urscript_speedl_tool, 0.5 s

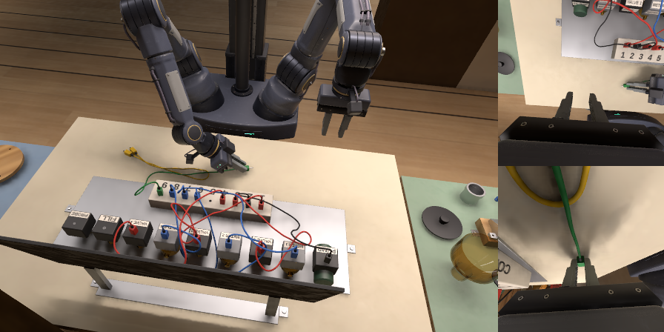R 1 777 676, 69 72 9, -13 -1 99, 13. L 229 547 601, -1 100 1, -99 -1 14, 31. Base. Camera 797, 2 75 66, 100 -3 0

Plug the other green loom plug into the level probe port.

speedl(in_tool([-0.059, -0.029, -0.117, -0.10, 0.45, -0.14]), a=5) # right
rq_move(255) # right
speedl(in_tool([0.000, 0.000, 0.000, 0.00, 0.00, 0.00]), a=5) # left
rq_move(184) # left
set_base([0.000, 0.000, 0.000])
